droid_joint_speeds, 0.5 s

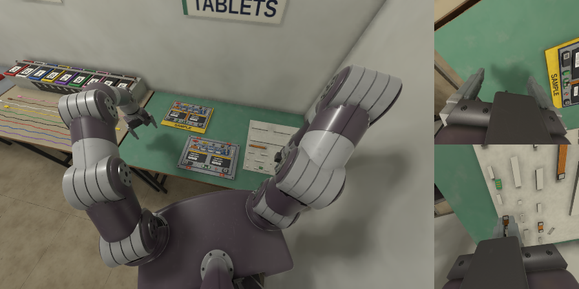R joints 45 6 37 126 0 9 -106, 226 -356 47, 0 -1 -100, 88 -48 1, 11. L joints 6 39 21 69 0 50 23, 546 242 87, 1 0 -100, 50 -87 1, 94. Torso joints 680. Base. Camera 9 -15 721, 51 -11 -85, -21 -98 0

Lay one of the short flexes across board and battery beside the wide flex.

[-0.95, -0.03, -0.07, 0.06, -0.01, 0.04, 1.82, 0.93, 0.00, 0.00, 0.00, 0.00, 0.00, 0.00, 0.00, 0.00, 0.000, 0.000, 0.000, 0.000]
